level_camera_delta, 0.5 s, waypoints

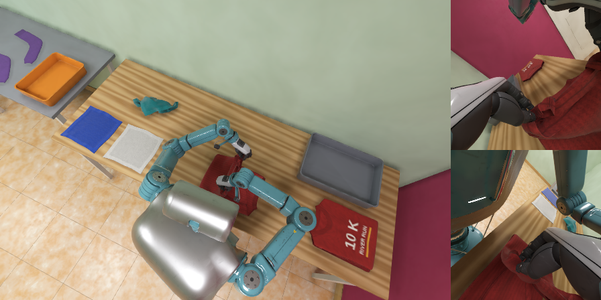R 89 1109 324, 18 98 -9, -88 20 43, 2, tips 15 35 125, 21 52 126, 3 52 125. L 187 1099 498, 19 98 -10, -88 21 43, 0, tips 15 -37 125, 22 -51 126, 4 -52 126. Base. Camera 1296, 7 90 44, 100 -8 0

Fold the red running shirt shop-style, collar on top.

R510510494501500501498t504532486i499479490m502490495 L510511494501500502500t504467485i497519491m500510495
